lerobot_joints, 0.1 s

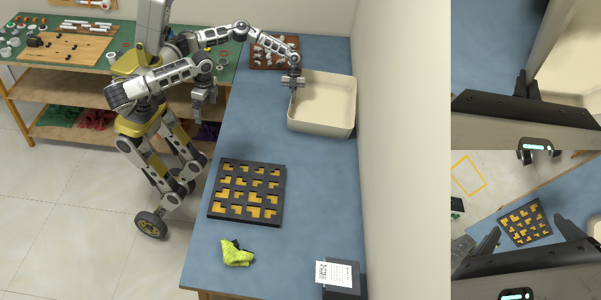R joints 147 37 -119 93 -46 98 -132, 392 -186 341, 0 0 -100, 0 100 0, 110. L joints 99 44 -122 53 -43 65 95, 582 335 51, 14 -40 -91, 98 19 7, 4. Torso joints 357. Base. Camera 924 -1141 1292, -30 62 -73, 91 42 -2
{"right_j1.pos": 147.4, "right_j2.pos": 36.9, "right_j3.pos": -118.8, "right_j4.pos": 93.4, "right_j5.pos": -46.3, "right_j6.pos": 98.2, "right_j7.pos": -132.1, "right_grip.pos": 100, "left_j1.pos": 98.9, "left_j2.pos": 44.3, "left_j3.pos": -122.5, "left_j4.pos": 53.0, "left_j5.pos": -43.0, "left_j6.pos": 65.1, "left_j7.pos": 94.9, "left_grip.pos": 3, "t1.pos": 356.7, "forward.pos": 0.0, "left.pos": 0.0, "turn_left.pos": 0.0}

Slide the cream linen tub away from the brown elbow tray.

{"right_j1.pos": 147.4, "right_j2.pos": 36.8, "right_j3.pos": -118.8, "right_j4.pos": 93.4, "right_j5.pos": -46.3, "right_j6.pos": 98.2, "right_j7.pos": -132.1, "right_grip.pos": 100, "left_j1.pos": 98.2, "left_j2.pos": 42.6, "left_j3.pos": -122.4, "left_j4.pos": 50.9, "left_j5.pos": -42.1, "left_j6.pos": 65.3, "left_j7.pos": 98.1, "left_grip.pos": 0, "t1.pos": 356.7, "forward.pos": 0.0, "left.pos": 0.0, "turn_left.pos": 0.0}
